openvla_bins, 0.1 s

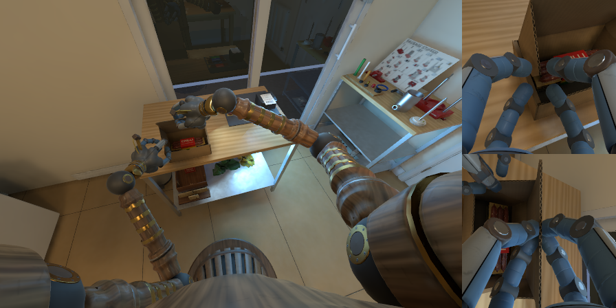R -231 -154 718, -74 7 67, 31 -85 43, 2, tips 0 -10 179, 13 1 178, 1 11 178, -11 -1 178. L -341 -40 792, 12 -49 86, 68 -60 -43, 31, tips 0 26 178, 24 -1 178, 1 -24 178, -26 1 178. Base. Camera 756, 0 -59 -81

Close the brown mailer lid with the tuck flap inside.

128 130 128 133 127 129 0 128 128 128 128 128 128 128 128 128 128 128 128 122 129 121 123 132 129 83 128 133 128 133 128 128 128 124 128 124 128 128 128 128 128
